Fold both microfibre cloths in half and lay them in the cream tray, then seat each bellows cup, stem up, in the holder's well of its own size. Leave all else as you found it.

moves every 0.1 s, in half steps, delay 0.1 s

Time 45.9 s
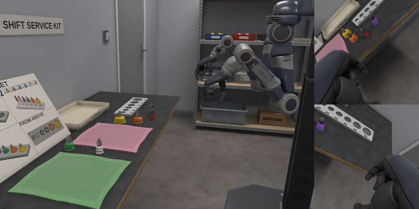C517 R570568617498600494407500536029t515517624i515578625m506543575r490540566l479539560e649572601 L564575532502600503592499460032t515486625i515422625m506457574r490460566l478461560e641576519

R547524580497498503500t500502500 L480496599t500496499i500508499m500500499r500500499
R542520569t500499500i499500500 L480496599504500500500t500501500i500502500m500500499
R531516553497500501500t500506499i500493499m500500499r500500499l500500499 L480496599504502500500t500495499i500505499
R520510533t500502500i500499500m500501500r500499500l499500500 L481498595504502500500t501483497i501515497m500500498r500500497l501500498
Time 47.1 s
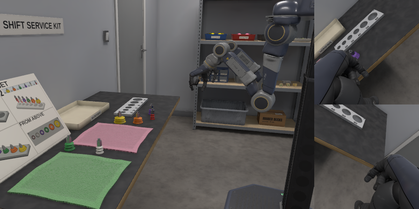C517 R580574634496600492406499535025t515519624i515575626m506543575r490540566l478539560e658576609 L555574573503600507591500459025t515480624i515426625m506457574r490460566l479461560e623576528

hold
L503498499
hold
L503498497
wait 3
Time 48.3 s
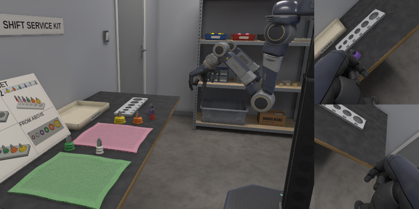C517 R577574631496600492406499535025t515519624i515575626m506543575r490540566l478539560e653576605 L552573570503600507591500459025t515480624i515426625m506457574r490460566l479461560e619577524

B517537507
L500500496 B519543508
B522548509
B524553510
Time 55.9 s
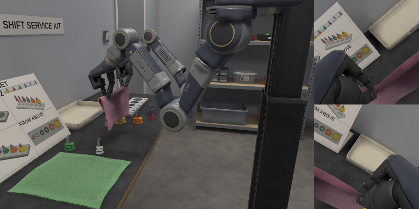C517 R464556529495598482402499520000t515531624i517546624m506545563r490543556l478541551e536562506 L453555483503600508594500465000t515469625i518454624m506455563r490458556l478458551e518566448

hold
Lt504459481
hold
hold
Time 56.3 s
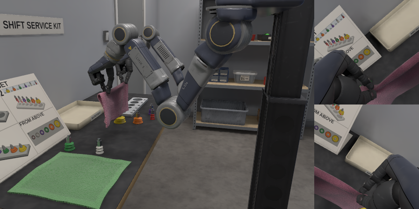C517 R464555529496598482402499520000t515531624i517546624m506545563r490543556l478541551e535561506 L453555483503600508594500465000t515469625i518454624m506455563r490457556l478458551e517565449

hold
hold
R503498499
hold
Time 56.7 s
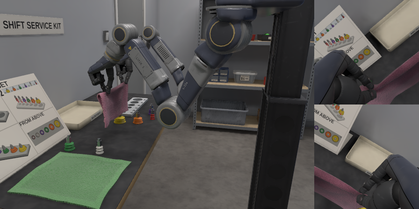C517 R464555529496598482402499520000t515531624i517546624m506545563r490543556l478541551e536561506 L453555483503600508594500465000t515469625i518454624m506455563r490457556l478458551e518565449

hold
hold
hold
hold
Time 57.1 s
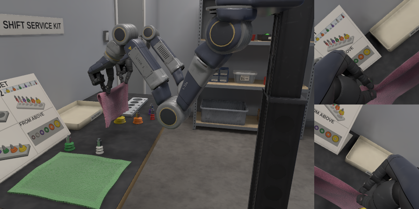C517 R464555529496598482402499520000t515531624i517546624m506545563r490543556l478541551e536561506 L453555483503600508594500465000t515469625i518454624m506455563r490457556l478458551e518565449

hold
B504496500
B511489501
B520480502
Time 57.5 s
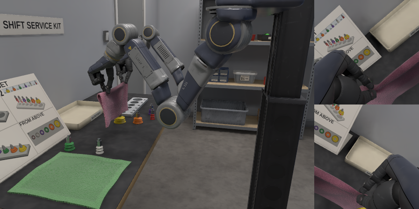C517 R463555530495598482402499520000t515531624i517546624m506545563r490543556l478541551e534561508 L452555484503600508594500465000t515469625i518454624m506455563r490457556l478458551e516565451

B528472503
B534465503
B539460504
B543456504
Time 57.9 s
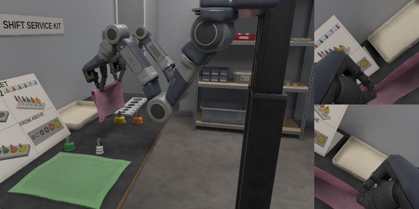C517 R451555547496598482402500519000t515531624i517546624m506545563r490543556l478541551e523561525 L441555501503600508594500466000t515469625i518454624m506455563r490457556l478458551e506565468

R505498498 B546454504
B546454504
B544456505
B541459504
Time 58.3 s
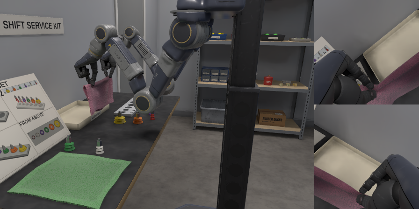C517 R436556570496598482402500518000t515531624i517546624m506545563r490543556l478541551e508561548 L426555524503600508594500467000t515469625i518454624m506455563r490457556l478458551e491565491

B536463504
B530469503
B523477502
B516485501
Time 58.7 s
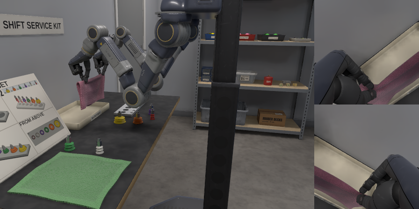C517 R425556585496598481401500517000t515531624i517546624m506545563r490543556l478541551e498562564 L415555539503600507595499468000t515469625i518454624m506455563r490457556l478458551e481565507

B507493501
hold
hold
hold
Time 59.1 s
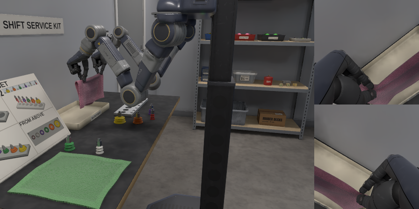C517 R424555586496598482401499517000t515531624i517546624m506545563r490543556l478541551e496562566 L415555540503600508595500468000t515469625i518454624m506455563r490457556l478458551e480565509

hold
hold
hold
hold
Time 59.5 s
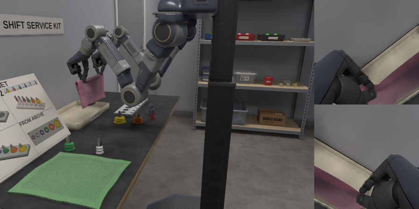C517 R423556587496598482401500517000t515531624i517546624m506545563r490543556l478541551e496561566 L414555541503600508595500468000t515469625i518454624m506455563r490457556l478458551e480565509

hold
hold
hold
hold
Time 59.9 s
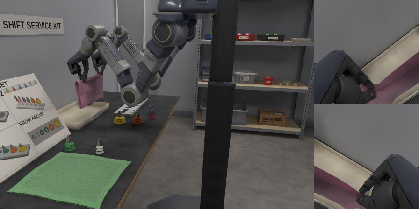C517 R424555586496598482401499517000t515531624i517546624m506545563r490543556l478541551e496562566 L414555540503600508595500468000t515469625i518454624m506455563r490457556l478458551e480565509

hold
R497522501502500501500 L497522501502496501500
R493546502504500500500 L493546502504494500500
R488566504505500498500 L486566503505492498500
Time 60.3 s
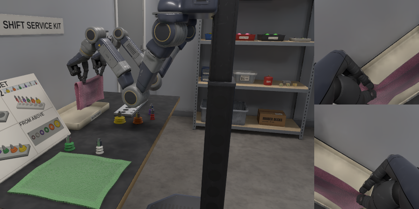C517 R423560587497599483401499517000t515531624i517546624m506545563r490543556l478541551e499564567 L413560541503600509595500470000t515469625i518454624m506455563r490457556l478458551e483567507

R481574506505500498500 L479576505505490498500
R472574506503500497500 L472576506503492499500
R463566507503500497500 L463568507503494499500
R456558509 L456558509501496498500
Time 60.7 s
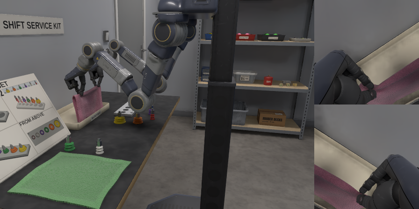C517 R416576588500599486401502517000t515531625i517546624m506545563r490543556l478541551e503567570 L407576542504599512597499476000t515469625i518454624m506455563r490457556l478458551e488570504

R451550511501500498500 L453550510500498496500
R451546511500500496500 L451544511500500496500
R453544510500500496500 L451544511
R455544511499500497500 L454546508499500497500
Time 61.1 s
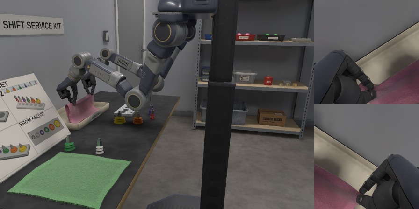C517 R405587590503599486402505517000t515531625i517546624m506545563r490543556l478541551e498564571 L396587545508599512597495476000t515469625i518454624m506455563r490457556l478458551e483568506

R458544510500500496500 L459544508500500496500
R460544510500500496500 L460542510500500496500
R460542509500500496500e463474507 L460542509498500495500
R463540507498500495500 L463540507498500495500
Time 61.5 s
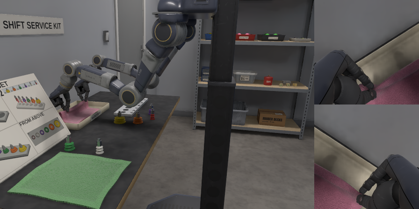C517 R396597593507599485402510516000t515531625i518546624m506545563r490543556l478541551e490560573 L387597546513599511597490476000t515469625i518454624m506455563r490457556l478458551e476563508

R467536507500500496500 L467536507500500496500
R472530506500502496500 L472530506500500496500
R476522506 L477522504
R488510504501500498500 L487510501
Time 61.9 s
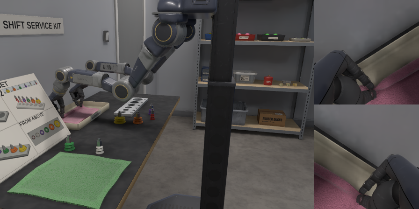C517 R389604594511598484402513517000t515530625i518546624m506545563r490543556l478541551e484555576 L380604548516598510596487476000t515469625i518454624m506455563r490457556l478458551e470558509

L498502499500500500500
hold
R503498499499500502500
hold
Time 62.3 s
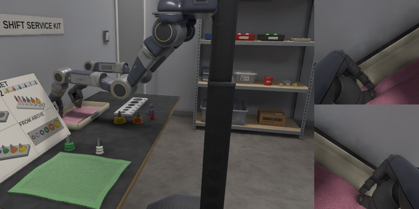C517 R389605594511598484402514517000t515530625i518546624m506545563r490543556l478541551e483554577 L379605548516598510596486476000t515469625i518454624m506455563r490457556l478458551e469558509

R502500501
Rt504538484i507468479 Lt504461482
R504498501t502527490i504480489m500499503r500499502l500499501 Lt503472489i504520488m500500502r500501502l500501501
R504496500t500505498i499507500m500498507r500499504l501498505 L504496500t501494497i500494499m500500506r500502506l500501503
R504494500t500490500i498525502m500499507r500498508l501497506 Lt500511500i498475502m500503509l501503506
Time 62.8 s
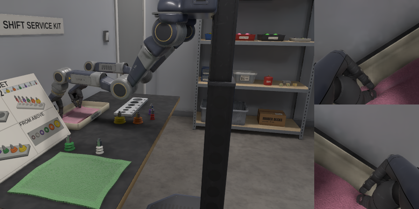C517 R389605594511598484402514516000t515531624i517548624m506544566r490542558l478540553e483554577 L379605548516598510596486476000t515468624i518452624m506455565r490459558l478459552e469558509

R505492498t500487500i498526501m500500506l501499506 L504492500t500514500i497472501m500501508l501502507
R508474497501500503500t500487500i499522500m500500505r500499505l500500504 L507474498501500503500t500514501i498477501m500500505r500500502
R512454496502500505500t500495500i499508500 L513454499500500506500t500506500i499492500r500500502
R524436494501500509500m500500502 L526436495501500509500t500501500i500499500m500500501r500500502
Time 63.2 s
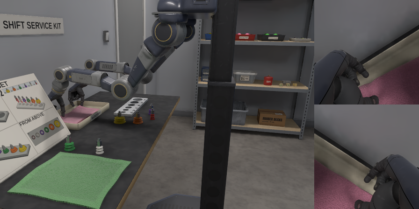C517 R390600594509598485402511517025t515519624i515575625m506543573r490540565l478539559e485556575 L380600548514598510596489476027t515481625i515424625m506456574r490459563l479461559e471559509

R535428492502500511500r500500501 L535428492502500511500i500502500r500500502
R550426491502500511500 L550426487504500512500r500500502
R563428487502500511500 L562428483502500511500
R577444489503500508500e548530482 L572442474501500509500r500501501
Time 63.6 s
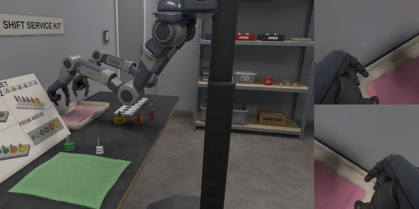C517 R400584592500599487401502517025t515519624i515575626m506543574r490540566l478539559e493561571 L390584545505599512597498476025t515481625i515425625m506457574r490459565l479461559e479565507

R586460488503500503500e554530486 L580460464499500504500
R592474488502500501500e559532497 L585476455497500501500
R594484489 L586484453
R596488489503500499500 L586486453498502499500
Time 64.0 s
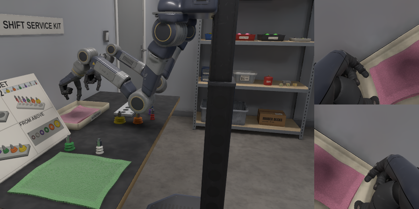C517 R419577590497599489402499517025t515519624i515575626m506543574r490540566l478539559e507569570 L408578536502599511597501477025t515481625i515425625m506457574r490460566l479461559e491572501

R594488489 L586486453496502499500
R592488490503498497500 L584488453496500499500
R586490492 L578490457496500499500
R569492494 L562492466
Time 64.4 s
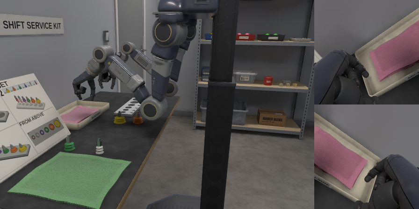C517 R440574588497600491401499517025t515519624i515575626m506543574r490540566l478539559e522575576 L427574526501600509597501476025t515481625i515425625m506457574r490460566l479461559e503576494

R546494496501500498500 L543494478498500499500
R524498498 L521498489
L506500496
hold
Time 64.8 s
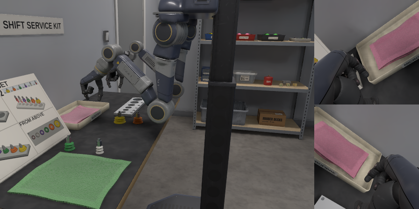C517 R445574587498600491401499517025t515519624i515575626m506543574r490540566l478539559e527576579 L431574523502600509597501477025t515481625i515425625m506457574r490460566l479461559e507577492

hold
hold
R503498499 B499504500
B496510500
